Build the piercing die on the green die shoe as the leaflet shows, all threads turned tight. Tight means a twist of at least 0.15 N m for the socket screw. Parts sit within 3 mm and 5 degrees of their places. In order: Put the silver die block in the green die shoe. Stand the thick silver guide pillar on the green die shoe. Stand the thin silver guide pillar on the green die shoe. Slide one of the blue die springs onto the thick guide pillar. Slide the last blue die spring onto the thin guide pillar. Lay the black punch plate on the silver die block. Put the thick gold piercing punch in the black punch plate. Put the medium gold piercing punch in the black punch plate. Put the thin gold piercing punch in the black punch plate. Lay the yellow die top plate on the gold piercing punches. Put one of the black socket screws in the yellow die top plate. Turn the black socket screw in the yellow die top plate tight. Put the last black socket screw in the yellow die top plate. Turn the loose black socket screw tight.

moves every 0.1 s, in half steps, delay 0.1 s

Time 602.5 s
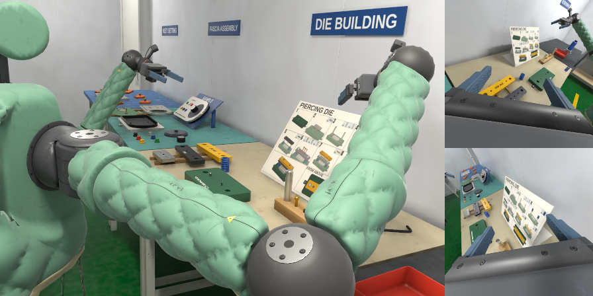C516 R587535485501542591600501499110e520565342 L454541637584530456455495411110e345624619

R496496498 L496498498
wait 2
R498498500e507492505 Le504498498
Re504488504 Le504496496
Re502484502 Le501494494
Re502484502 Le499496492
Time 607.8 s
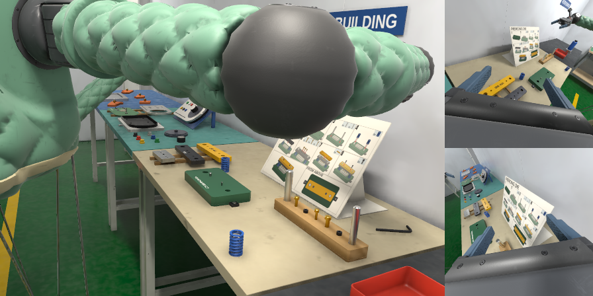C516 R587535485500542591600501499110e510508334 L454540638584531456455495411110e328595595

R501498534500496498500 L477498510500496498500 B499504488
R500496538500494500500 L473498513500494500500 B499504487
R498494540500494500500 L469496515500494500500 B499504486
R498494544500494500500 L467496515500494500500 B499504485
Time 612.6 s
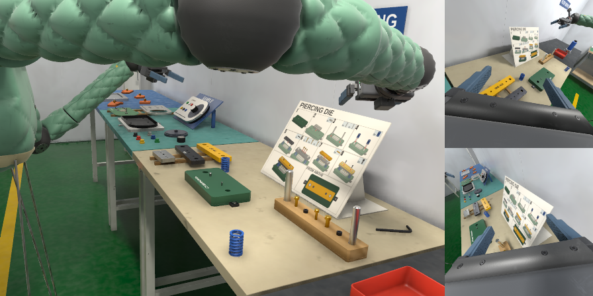C516 R588535485501543590600501499110e499495345 L455541637584530455454496411110e318601619

hold
hold
R488504505496506500497 L495510494503504506500
R479514510492514501490 L493526489505508512495
R469526515486522501500 L488542483510514517500
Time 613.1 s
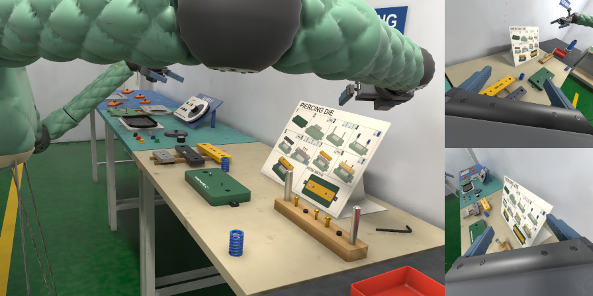C516 R587536485503544590600501496104e498494344 L455542637583533454453495412110e317599620

R462532520480526502493 L484554477512520521491
R456536522478530502500 L484562475514522525500
R458536522480530504492e510438523 L484562477516522525487e499472528
R460536520482530506500e513444531 L484558479516520521500
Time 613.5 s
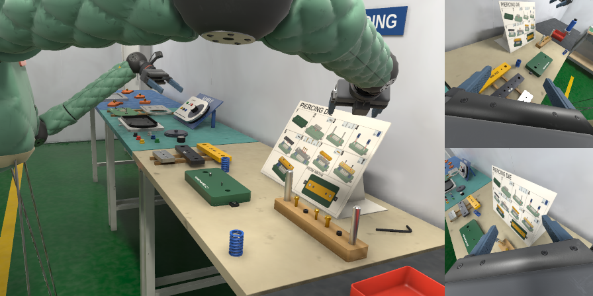C516 R581543489517554582598501479093e497486343 L453552632572547448444495418104e313595624

R462534518482528506500e516438539 L486554479516518519500
R463530516482526506493e519436546 L486550479516518519496
R463528514483526508500e520456544 L486546481518518516500
R461532514485526510493e522492536 L486548481518518516497
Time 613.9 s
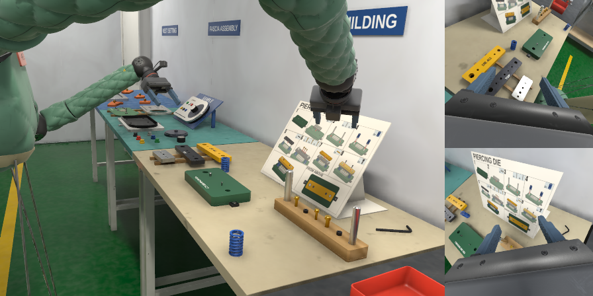C516 R573550492530565570592500460078e498473349 L450564628556562446433495426093e312590629

R459534514485528510500e525522532 L486552479520520516500
R457538514483530510493e529542533 L486556479522522516496
R453540517483534512500e531550533 L486560477526522516500
R453540517483534514493e535540545 L486560477526522516497
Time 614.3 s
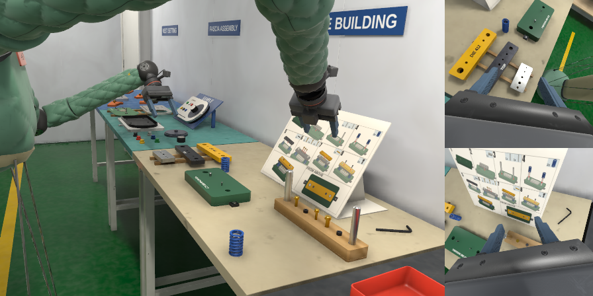C516 R563559496539575553580500440064e503478354 L447578624538577449422497437086e312584634

R451538517485532515500 L486560477525522514500
R450540519485532515493 L486562479525522512500
R450544519485532515500 L490560481523520510500
R452542521487530515495 L492552481519516508497
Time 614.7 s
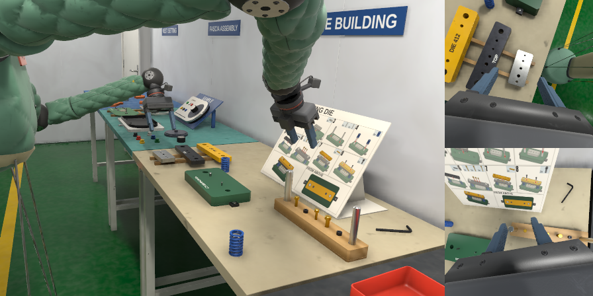C516 R555567499541584537566501425050e507480361 L445589620524588458415499448083e312582636

R462542518489526515500e531500569 L496540484513510505500
R469540515491522513500 L499528488508506501500
R481534510493516509500 L499514492
R490526505497510506500
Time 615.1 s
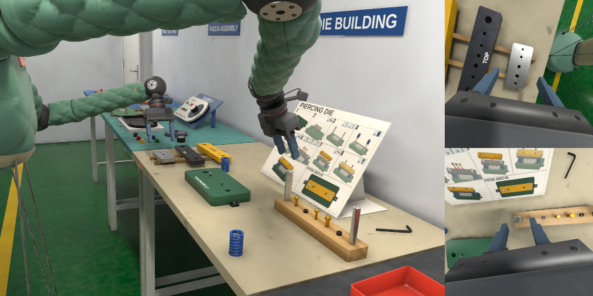C516 R547577504537590521549500413045e514481376 L445599616517592466410500456080e313582636

R496514502
R498504498
hold
hold
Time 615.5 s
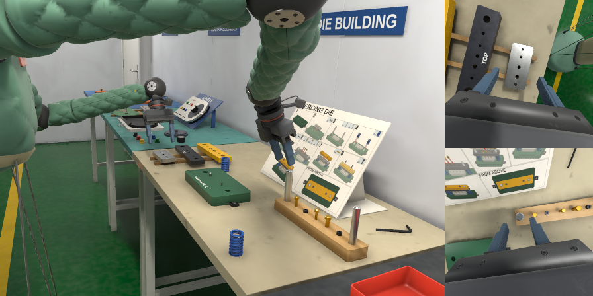C516 R546580504536591519546500411045e514482377 L445600616517592466410500456080e313582636

hold
hold
L498496498
R498494496 L498494496
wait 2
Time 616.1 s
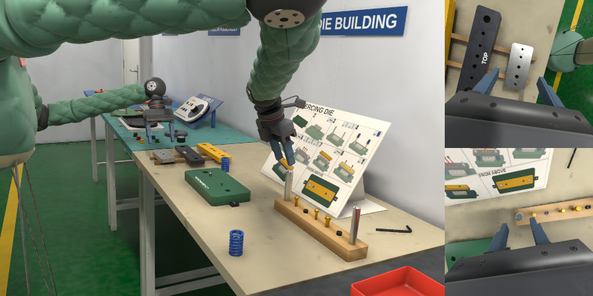C516 R546580504536591519546500411045e514482377 L445599616517592466410500456080e313582636

hold
L503514492
L507534485e514524483
L508548481e514530477
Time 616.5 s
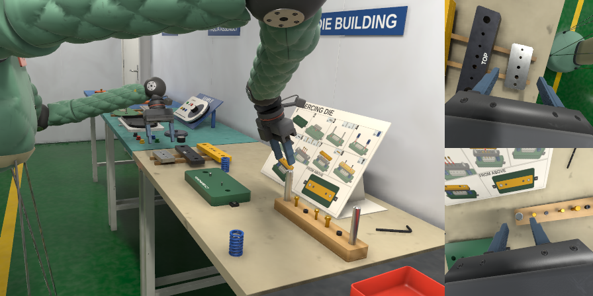C516 R546580504536591519546500411045e514482377 L445600616517592466410500456080e313582636

L506548481500498500500e514528479
L506540483
L505528485
L501512492
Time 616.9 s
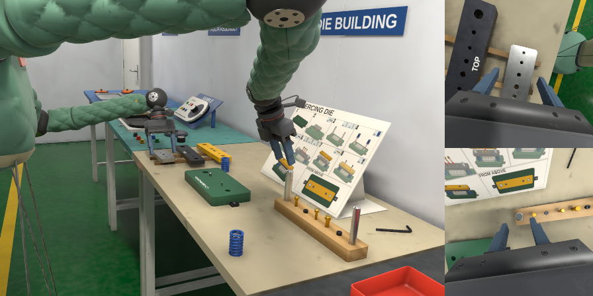C516 R546580504536591519546500411045e514482377 L447611612517592466411500455080e314588631

hold
hold
L498498500500500500460
L498498500500500500460
L498496498500500500460
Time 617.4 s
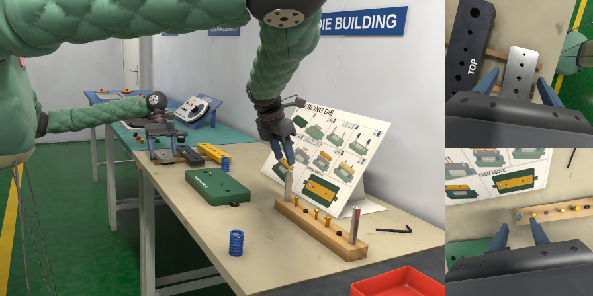C516 R546580504536591519546500411045e514482377 L447612612517592466411500455070e314588631

L498496498500500500460
R500500498 L498494498500500500490
R506516499 L500480498500500500490
R512532503 L501464494500500500490
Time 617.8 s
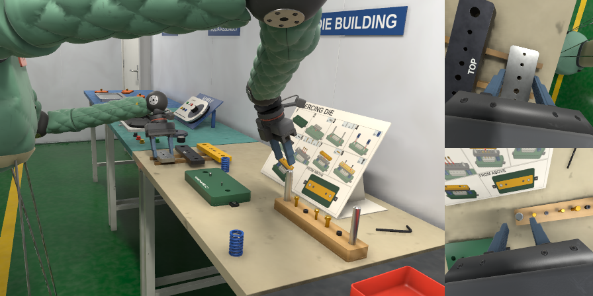C516 R546580504536591519546500411045e514483377 L447612612517592466411500455056e314588631

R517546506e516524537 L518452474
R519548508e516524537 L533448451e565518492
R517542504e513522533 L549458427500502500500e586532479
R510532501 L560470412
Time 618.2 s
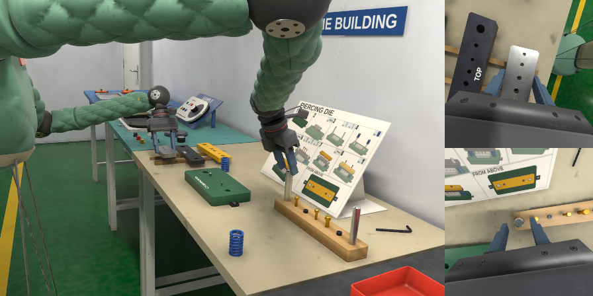C516 R550590506536591519546500411045e516487382 L452604605517592466411500455056e324590630

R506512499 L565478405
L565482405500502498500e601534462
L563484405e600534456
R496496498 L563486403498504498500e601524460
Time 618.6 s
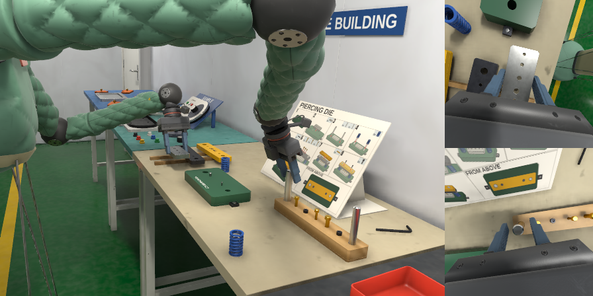C516 R551593507536591519546500411045e517488383 L466602586517593466410500456056e343597624

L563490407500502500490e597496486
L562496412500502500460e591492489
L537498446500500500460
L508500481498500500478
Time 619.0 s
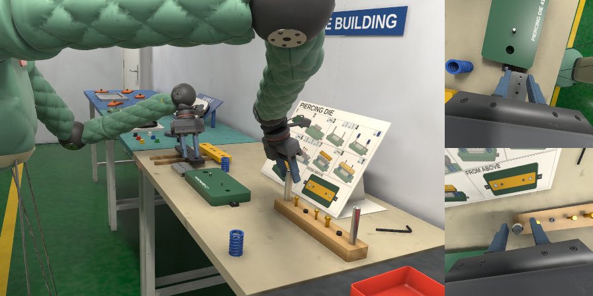C516 R551593506536591519546500411045e517488383 L478600570516593466409500458022e357596622

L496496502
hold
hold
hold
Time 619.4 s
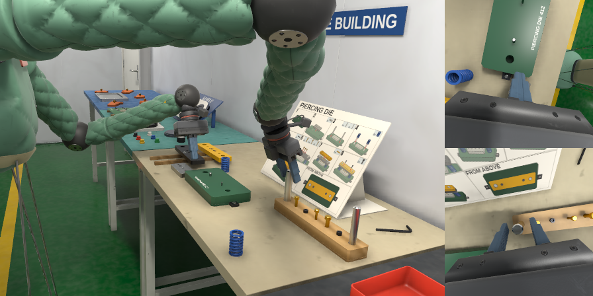C516 R551593506536591519546500411045e517488382 L480600567516592465409500458000e359596621

L488496517500500500516
L475496537500500500540
L458494560500502500540
L447496574500502498540e443480532
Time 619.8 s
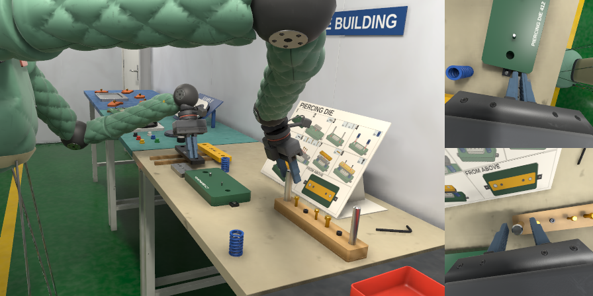C516 R551594506536591519546500411045e517488382 L477600572516592465409499458028e353594625

L449502573500502498535e440482528
L457508558500502500523e454486521
L473514537
L487516515
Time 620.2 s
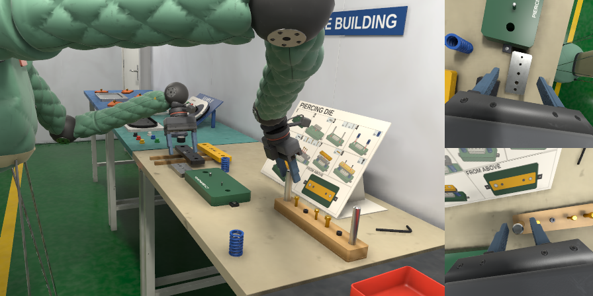C516 R551593506536591519546500411045e517488382 L467601585516592465409500459080e341591630

L496512504
hold
hold
L496496498
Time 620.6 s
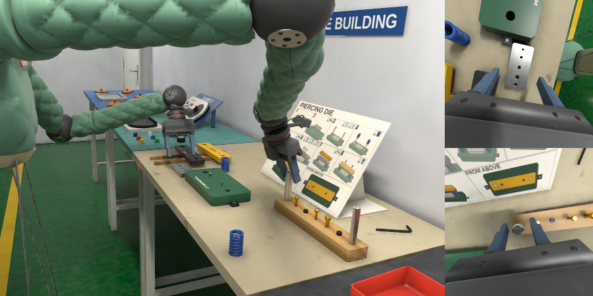C516 R551593506536591519546500411045e517488383 L467603587515592465409500459080e340591630

hold
hold
L501514492
L505532485
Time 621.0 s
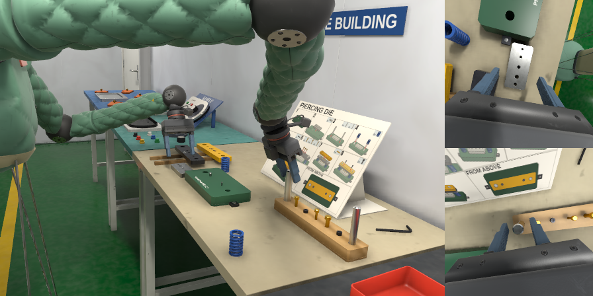C516 R551593506536591519546500411045e517488383 L466603587515592465409500459080e340591630

L506546481500498500500
L506546481
L504538483
L503528488e508518481
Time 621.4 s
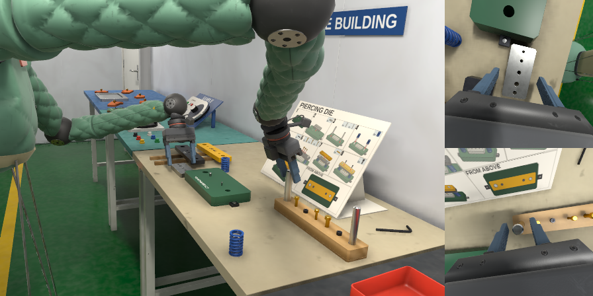C516 R551593506536591519546500411045e517488383 L468612583516592465409500458080e340594627

L501512492
L500502496
hold
hold
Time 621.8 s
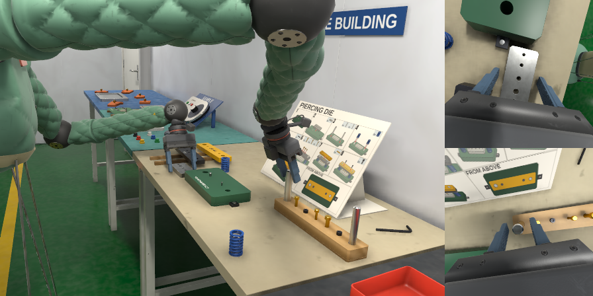C516 R551593506536591519546500411045e517488383 L469616582516592465409500458080e340596625

hold
hold
hold
L496498500
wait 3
L498496500500500500460
L500496500500500500460
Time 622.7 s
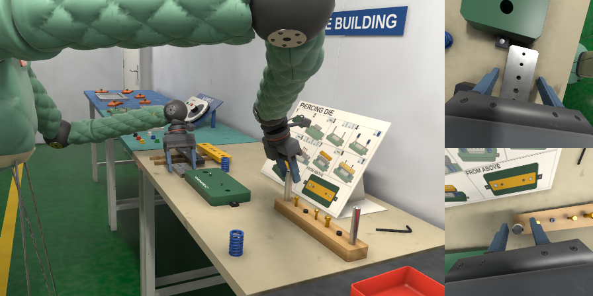C516 R551593506536591519546500411045e517488383 L468616582516592465409500458080e339596625

L500496500500500498460
L498498500500500498460
L498498500500500500490
L498498500500500500490
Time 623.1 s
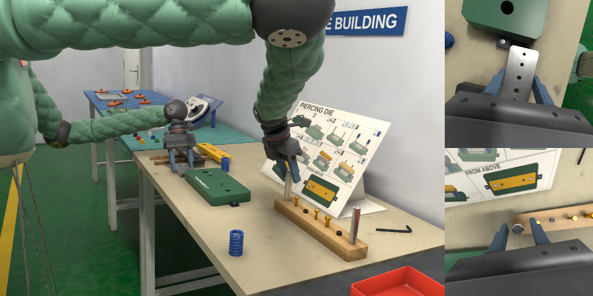C516 R551593506536591519546500411045e517488383 L469616582516592465409500458056e339596625

L498490500500500498490
L498476500
L500452496
L505430487500500500500
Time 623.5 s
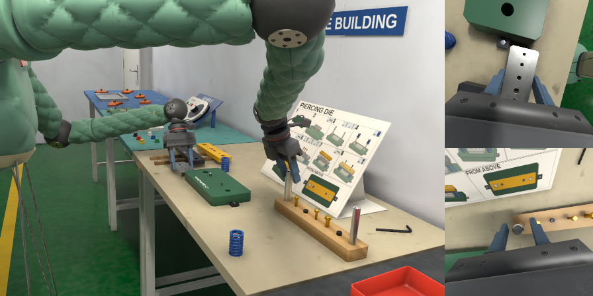C516 R551593507536591519546500411045e517488383 L469614582516592465409500458056e339595625

L517420472
L535424450e581504482
L548444433e593514467
L556462418e598518458
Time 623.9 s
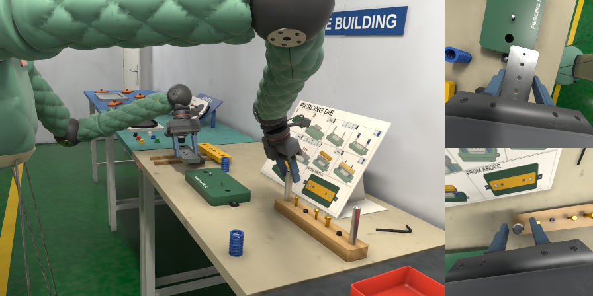C516 R551593506536591519546500411045e517488382 L475599573516592465409500458056e354595624

L560478416e596516454
L558490414e589514449
L556496416500502498500e583512448
L555500420e579510448
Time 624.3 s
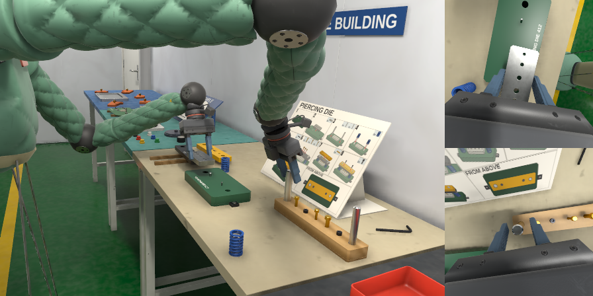C516 R551593506536591519546500411045e517487382 L488597556516593466409500459056e371598615

L549504427
L541510442
L526514459
L514516479
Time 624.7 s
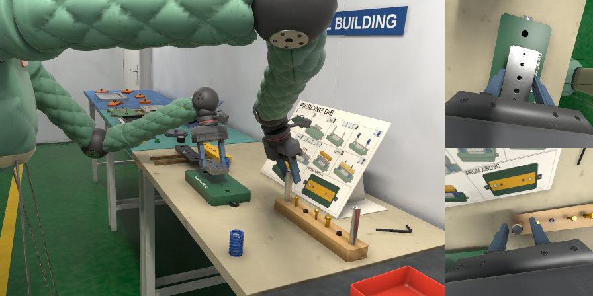C516 R551593506536591519546500411045e517488383 L498601542516593466409500459056e382599607

L503510494
hold
L498494500
L498492500
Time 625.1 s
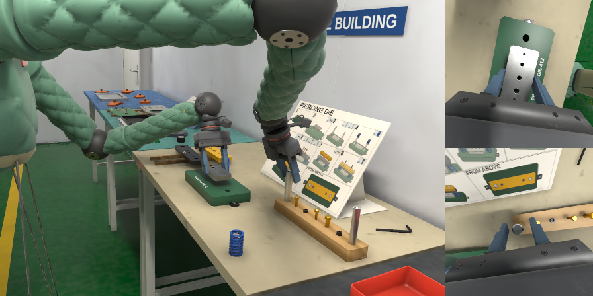C516 R551593506536591519546500411045e517487383 L499603541516592465409501459056e382600606

hold
L496496500498502500500
L496498500
L498502502
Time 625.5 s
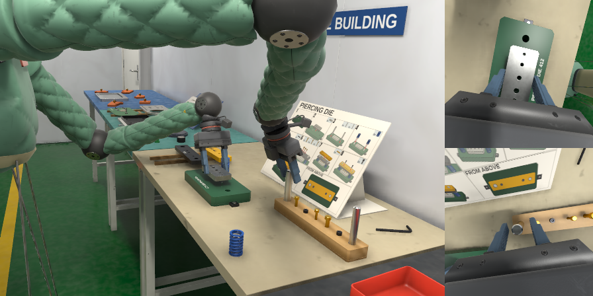C516 R551593506536591519546500411045e517488382 L499603541515592465408500460056e382600606

L498502502
L496502500
L496502500e503508490
L496504500e503508490
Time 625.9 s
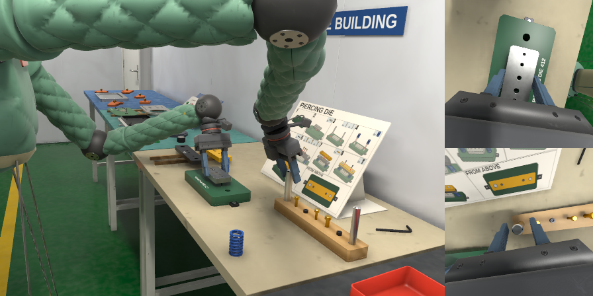C516 R551593506536591519546500411045e517488382 L499605541515592465408500460056e382600606

L498504500
L498504500
L498502500
L498502500
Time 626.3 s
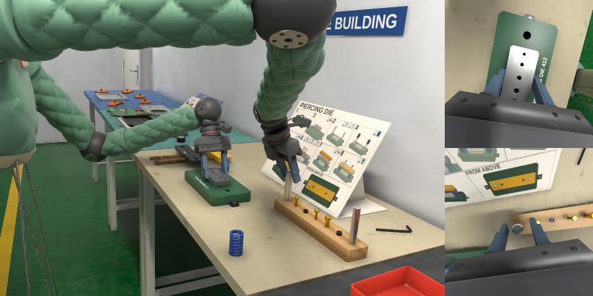C516 R551593506536591519546500411045e517488382 L499608541515592465408500460056e381602605

L498502500
L498502500
hold
hold
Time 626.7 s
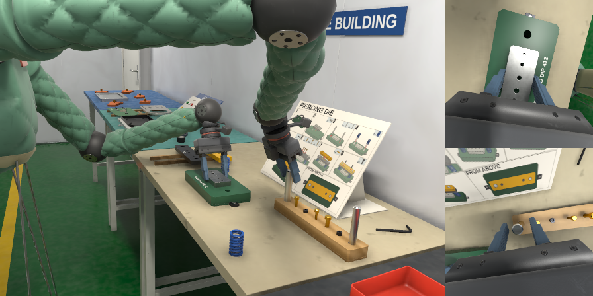C516 R551593506536591519546500411045e517488382 L499608541515592465408500460056e381602605

L498494502
hold
hold
hold
R496494500500500500460 L498498500500500500518
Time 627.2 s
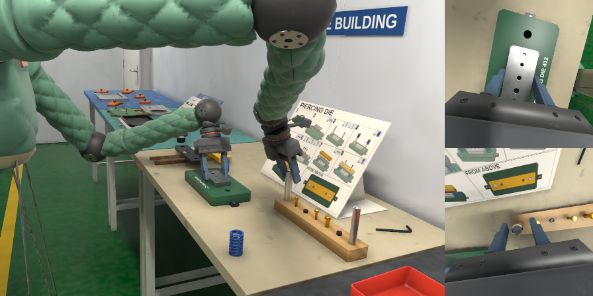C516 R551593506536591519546500411045e517488383 L499608541515592465408500460056e381602605

R496496500500500500460
R496496500500500500460
R498498500500500500478
L496496500
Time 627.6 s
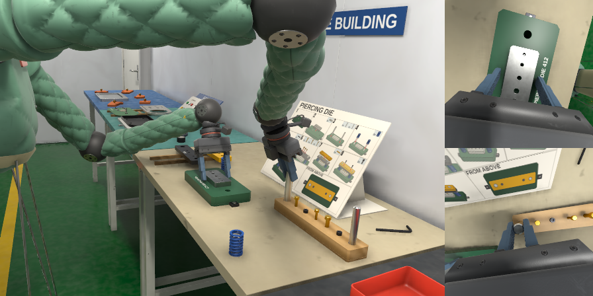C516 R551593506536591519546501411019e517488382 L499608541515592465408500460074e381602605

L495484507
R498496500 L493470515
R498486500 L493460527500492500500
R498470500 L494462537498480500497
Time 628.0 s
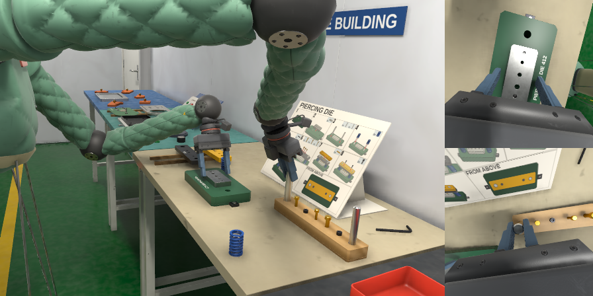C516 R551593506535591519546501411019e517488382 L498604544516592465409500458074e381600607

R496454502 L496466545498470498500
R490448505 L499474548500464498500e486504501
R472452523500496498500e504480522 L501480550500462500500e488506497
R452458545500490498500e510480539 L503484550500462500495e490506499
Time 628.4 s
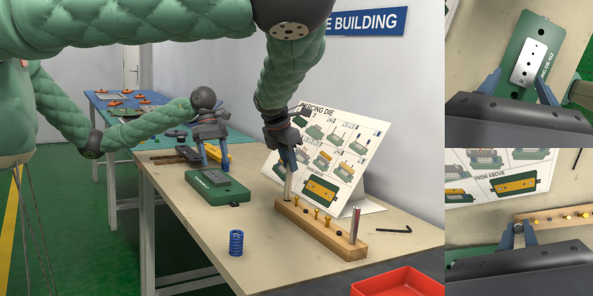C516 R549584508536591520547500412019e516483381 L498598554524592469422500437071e376601608

R436468563500486500500e513484555 L503486550500462500500
R425478574500484500500e517492567 L503488552500460500500
R419482576500482500500e517498573 L503488550500460500500
R419484576500482500500e517498575 L503488548500462498496
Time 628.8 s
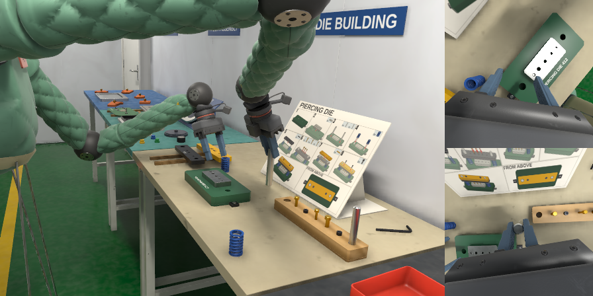C516 R535579522534591523557500418019e518480392 L499596564532592477443499418066e374602609

R419488574500482500500e516498581 L503490548500460498500
R419488574500482500500e514500581 L503490548502460500500
R419488576500482500500e512502583 L503492548502460500500e500498502
R419488576500482500500e510502585 L503492548500462500496e497480526
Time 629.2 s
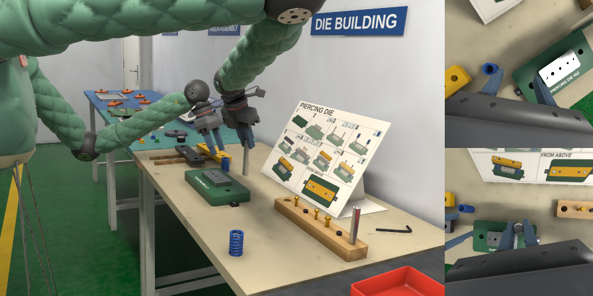C516 R518578538530591527567500426019e521478408 L500595574538592487469500405062e371603609

R419490574500482500500e508502586 L503494550500462500500e497476530
R417492576500482500500e505506590 L503496550500462500500e500488516
R421498572500484500500e503510588 L504500540500466498500e501490512
R422504570502484500500e501514590 L505502534500470498500e502478524
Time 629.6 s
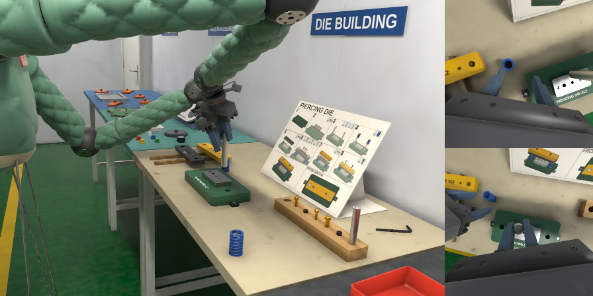C516 R504577551527591530575500434019e521478421 L501594583540592496492499400058e370600613

R435518559502486500500e500522578 L507506525502480500500e504480522
R450526545500488500500e500528564 L506508518502488500500e507492505
R470528525e500530542 L504508504500494500500e508502495
R485524510e501528526
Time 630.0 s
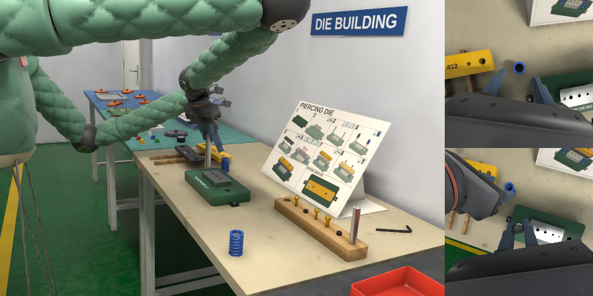C516 R491583564524591532581499441019e521482438 L502597589540592502506500400058e369597617

R494514499e501520512
R498502496502498500500e500510504
hold
R498496496500500500500
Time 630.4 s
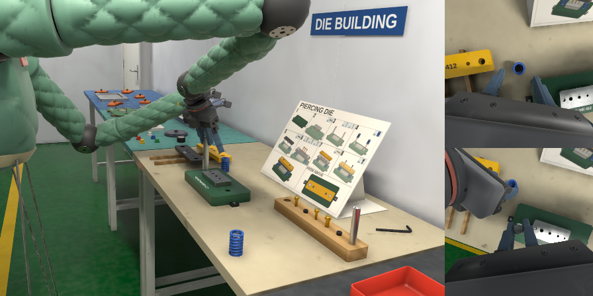C516 R490585564524591533581500442019e521483439 L503597588540592502506499400058e369597617

hold
hold
R500496498
L499498494
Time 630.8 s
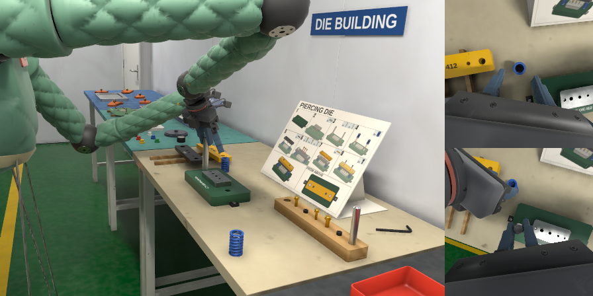C516 R490585564524591533581500441019e521483439 L503597589540592502506499400058e369597617

hold
L500496496
hold
hold
R498498496
